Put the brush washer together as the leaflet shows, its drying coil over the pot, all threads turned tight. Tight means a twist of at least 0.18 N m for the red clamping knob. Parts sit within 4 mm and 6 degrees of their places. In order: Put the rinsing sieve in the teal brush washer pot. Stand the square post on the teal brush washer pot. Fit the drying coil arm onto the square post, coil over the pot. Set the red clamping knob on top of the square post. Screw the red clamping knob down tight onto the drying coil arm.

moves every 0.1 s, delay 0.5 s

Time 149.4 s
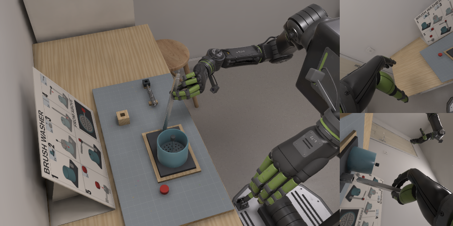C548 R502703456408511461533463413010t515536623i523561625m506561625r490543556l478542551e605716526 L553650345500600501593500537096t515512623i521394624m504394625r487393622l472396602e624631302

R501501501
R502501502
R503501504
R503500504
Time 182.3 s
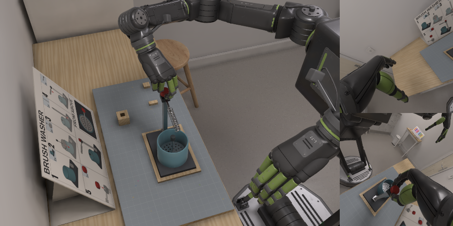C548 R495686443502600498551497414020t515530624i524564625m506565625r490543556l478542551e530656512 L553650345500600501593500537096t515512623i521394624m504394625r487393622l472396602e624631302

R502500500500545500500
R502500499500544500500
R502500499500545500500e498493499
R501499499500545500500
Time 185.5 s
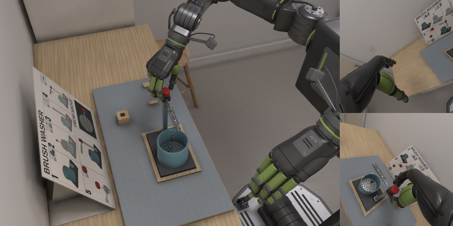C548 R495686443498600498445497417035t515522624i523572626m506572625r490539563l478540558e543650531 L553650346500600501593500537096t515512623i521394624m504394625r487393622l472396602e624631302

R501498500500454500500
R502500500500454500500t500503500i500497500m500497500e479496458 Le500502500
R502499499500458500500t500505500i500494500m500495500
R502498500500465501500t500505500i500494500m500495500
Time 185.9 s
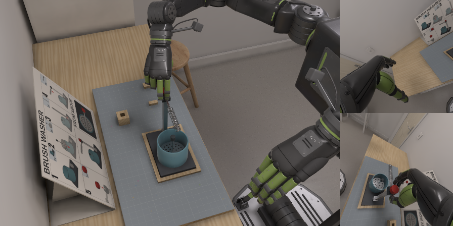C548 R495686443501600497509497400035t515522624i523571626m506572625r490540565l479539560e537653523 L553650346500600500593500537096t515512623i521394624m504394625r487393622l472396602e624631302

R502498500501475501500t500505500i500494500m500495500
R501499501501485500500t500504500i500494500m500495500
R501499501501493500500t500499500i500498500m500495500
Rt500506499i500496499m500498499l500500499
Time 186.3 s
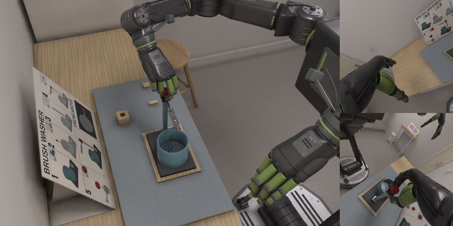C548 R495686443503600497570496428029t515524624i523568626m506569625r490540566l479539560e528652507 L553651345500600501593500537096t515512623i521394624m504394625r487393622l472396602e624631302

Rt500515496i499494498m500496498r500500498l500500498
Rt501523492i499491496m499493496r500500497l501500497
Rt501521493m499492496
R501499500500501500500t501520494i498488497m500490496r500500497l501500497
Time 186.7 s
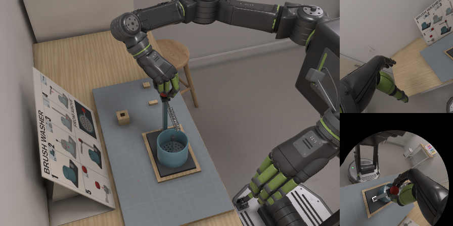C548 R495686443504600498586496449023t516526625i524564626m506564626r490540566l479539560e526651499 L553650345500600501593500537096t515512623i521394624m504394625r487393622l472396602e624631302

R502498500500505500500i498488497r500500497
R502498501500511501500l500500498e503498511
R501499501500520501500r500500497l500500498
R501499501500530500500
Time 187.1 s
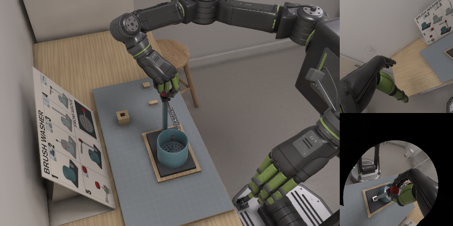C548 R495686443504600499586496449019t516530624i524564625m506565625r490540563l479539557e526651499 L553650345500600501593500537096t515512623i521394624m504394625r487393622l472396602e624631302

R501499501500539500500t503521493m499490496r500501497l500501498e515502536
R501499501499544500500
R501499501499546500500
R501499500500546500500t504521493r499501499l500501499e522495534
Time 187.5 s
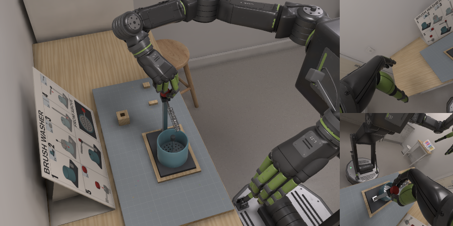C548 R495686443503600499576497435020t514529624i524562626m507564625r491540560l479539554e527651504 L553650345500600501593500537096t515512623i521394624m504394625r487393622l472396602e624631302

R501499500500547501500
R501499500500546501500
R502499499500544500500r500502499l500501499
R502499499499543500500
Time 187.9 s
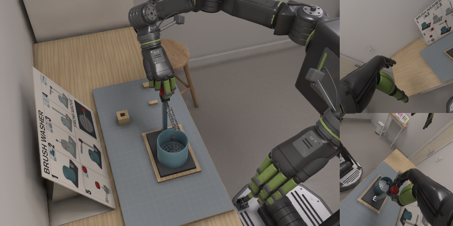C548 R495686443501600497522497403019t514529624i524562626m506564625r491541557l479540552e535652521 L553650346500600501593500537096t515512623i521394624m504394625r487393622l472396602e624631302

R501499499500542500500
R501499500500542500500
R501499500500544500500e489491486
R501499499500546500500
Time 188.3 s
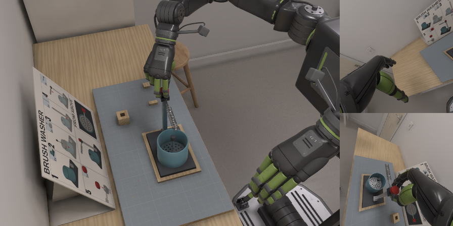C548 R495686443499600498455497411019t515529624i524562626m506564625r490542556l478541552e543649530 L553650346500600501593500537096t515512623i521394624m504394625r487393622l472396602e624631302

R501499499501548500500
R501499500501547500500
R501499500501541500500
R501499500501533500500e485492468
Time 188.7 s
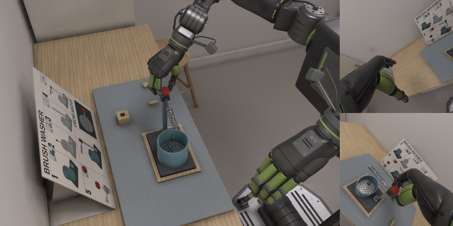C548 R495686443497600498411497455019t515529624i524562626m506564625r490543556l478542551e541647528 L553650346500600501593500537096t515512623i521394624m504394625r487393622l472396602e624631302

R502499501501523499500
R502499501501513499500t503517495i498491497m500492497e495493485
R502499501501503499500t501506499i499496499m500497499
R501499501501495500500t500499500i500501500m500501500
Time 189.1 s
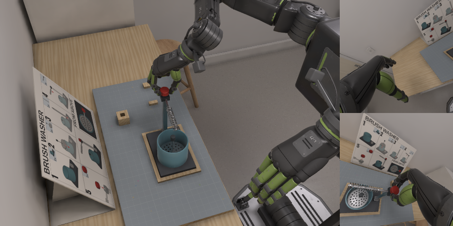C548 R494686443496600499402496520019t515529624i524562626m506564625r490543556l478542551e532644514 L553650345500600501593500537096t515512623i521394624m504394625r487393622l472396602e624631302

R501499501500484500500t500497500i500503500m500503500
R501499501500474500500t500496500i500505500m500505500
R501499501500465499500t500494499i500510499m500508500r500499502l500499501
R501499501499457499500t500496500i500507500m500505500r500498506l501498505e520507535
